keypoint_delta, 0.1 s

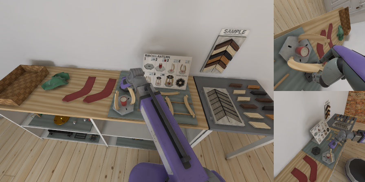R -49 616 569, 30 83 47, -95 29 10, 7, tips 16 29 122, 16 69 123, 7 33 70, -8 29 64, -17 31 57. Base. Head 7 49. Camera 852, 0 75 66, 100 0 0

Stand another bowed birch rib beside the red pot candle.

R496506498495500503509496501t501510497i501491499m500500500r500500499l501500501
